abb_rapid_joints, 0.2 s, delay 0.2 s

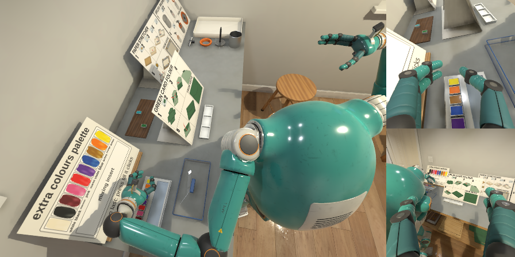R joints 36 56 39 129 139 -77 64, 293 -198 388, 3 99 -11, 99 -1 12, 126, tips 0 -75 146, 12 74 147, -12 74 147. L joints -44 30 73 95 124 -86 -3, 71 611 99, 77 -27 -58, -45 -87 -21, 31, tips 0 25 145, 12 -23 146, -12 -24 147. Torso joints 432. Base. Camera -211 409 847, 54 -5 -84, -19 -98 -7
T_ROB_R: MoveAbsJ [36.2,56.1,39.0,129.3,139.2,-77.0,63.7], vmax, fine, tool0;
T_ROB_R: g_MoveTo 126.1;
T_ROB_R: Set_thumb [0.0,-74.9,145.6];
T_ROB_R: Set_index [11.5,73.6,146.7];
T_ROB_R: Set_middle [-11.5,73.6,146.7];
T_ROB_L: MoveAbsJ [-44.2,29.6,73.1,95.5,124.3,-85.8,-2.9], vmax, fine, tool0;
T_ROB_L: g_MoveTo 31.3;
T_ROB_L: Set_thumb [0.0,24.8,145.4];
T_ROB_L: Set_index [11.5,-23.2,146.2];
T_ROB_L: Set_middle [-11.5,-24.0,146.9];
Set_torso [432.1];
Set_base [0.0,0.0,0.0];

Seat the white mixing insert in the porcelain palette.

T_ROB_L: MoveAbsJ [-45.0,30.2,74.3,95.9,125.4,-86.3,-1.8], vmax, fine, tool0;
T_ROB_L: g_MoveTo 31.2;
T_ROB_L: Set_thumb [0.0,24.4,145.4];
T_ROB_L: Set_index [11.5,-24.0,146.5];
T_ROB_L: Set_middle [-11.5,-24.1,146.1];
Set_base [0.0,-0.1,0.0];
